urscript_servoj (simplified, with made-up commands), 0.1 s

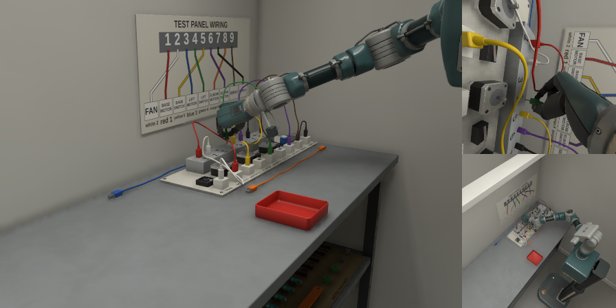R joints 65 43 -91 79 9 -37 21, 714 -239 86, 53 -55 -65, 71 70 -1, 1, tips 15 34 124, 16 56 126, 7 45 63, -10 42 56, -22 42 51. Torso joints 780. Base. Camera 13 854 399, 51 -81 -28, -85 -53 1
servoj([1.1321, 0.7468, -1.5907, 1.3741, 0.1578, -0.6473, 0.3633])
rq_move(251)
set_thumb([0.015, 0.034, 0.124])
set_index([0.016, 0.056, 0.126])
set_middle([0.007, 0.045, 0.063])
set_ring([-0.010, 0.042, 0.056])
set_little([-0.022, 0.042, 0.051])
set_torso([0.780])
set_base([0.000, 0.000, 0.0000])

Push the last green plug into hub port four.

servoj([1.1243, 0.7477, -1.5829, 1.3746, 0.1428, -0.6439, 0.3746])
rq_move(254)
set_thumb([0.016, 0.046, 0.120])
set_index([0.018, 0.043, 0.121])
set_ring([-0.010, 0.042, 0.057])
set_little([-0.021, 0.042, 0.050])
set_base([0.000, 0.000, -0.0002])
